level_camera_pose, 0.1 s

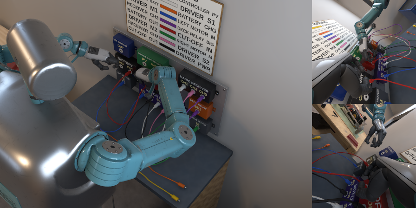R -42 1115 1104, 3 96 27, -69 -17 70, 10, tips 18 29 107, 18 66 108, 6 43 74. L -181 1070 1163, 45 88 14, -88 42 21, 10, tips 17 -29 106, 18 -65 108, 6 -44 74. Base. Camera 1308, 0 74 67, 100 0 0
R490779526503596527431483570010t500500500i500500500m500500500 L455768541545588514412542521010t500500500i500500500m500500500 B500500500

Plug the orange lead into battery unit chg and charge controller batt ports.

R492771518505596528437481576010 L451771540538591520407537507011i499500500
